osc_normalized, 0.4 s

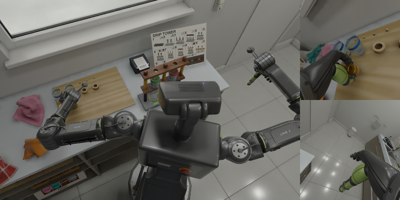R 488 -371 1135, -1 0 -100, 58 -82 -1, 96, tips 15 -12 123, 21 106 124, 4 106 125, -13 107 122, -28 104 102. L 245 673 858, 0 0 -100, -35 -94 0, 32, tips 15 -21 124, 24 -68 125, 7 -68 125, -9 -40 63, -21 -39 57. Base. Camera -262 68 1941, 51 10 -85, 23 -97 3

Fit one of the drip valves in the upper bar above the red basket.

[0.001, 0.002, 0.000, 0.000, 0.000, 0.000, -1.00, 0.000, 0.000, 0.000, 0.000, 0.000, 0.000, 0.000, 0.000, 0.000, 0.000, 0.000, 0.000, 0.000, 0.000, 0.000, -0.001, 0.001, 0.044, 0.000, 0.000, 0.000, 0.66, 0.001, -0.009, -0.002, -0.001, 0.012, -0.001, -0.005, 0.014, -0.001, -0.006, 0.000, -0.028, -0.002, -0.005, -0.020, 0.000, 0.000, 0.000]
